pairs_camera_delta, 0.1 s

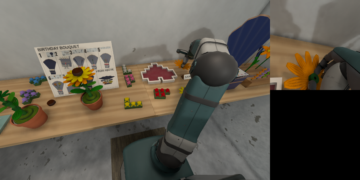R 373 -191 757, -9 62 78, 52 -64 56, 9, tips 17 29 106, 18 62 108, 6 44 70. Base. Head -12 49. Camera 507, 0 -66 -75

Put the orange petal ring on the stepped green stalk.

position x=+0 y=-6 z=-7 rotation rx=+0.1 ry=-0.1 rz=+0.0 grip=-1 thumb thumb_x=+0 thumb_y=+1 thumb_z=-1 index index_x=+0 index_y=-1 index_z=-1 middle middle_x=+0 middle_y=+0 middle_z=+0 | base forward=+0 left=+0 turn_left=+0.0
